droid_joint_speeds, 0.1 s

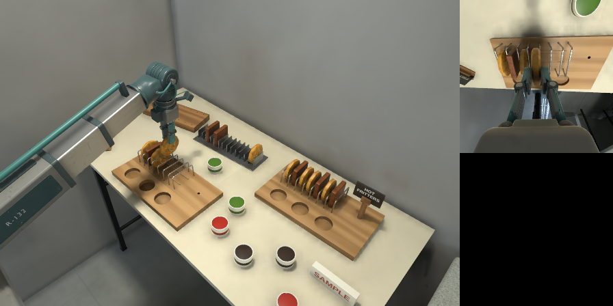R joints -8 102 115 115 3 -101 7, 719 104 939, 0 5 -100, 3 -100 -5, 17. Torso joints 531. Base. Camera 224 -673 1636, 54 54 -65, 70 -71 0

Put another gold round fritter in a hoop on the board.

[0.00, 0.00, 0.000, 0.000, 0.00, 0.00, 0.00, 0.83, 0.000, 0.000, 0.000, 0.00]
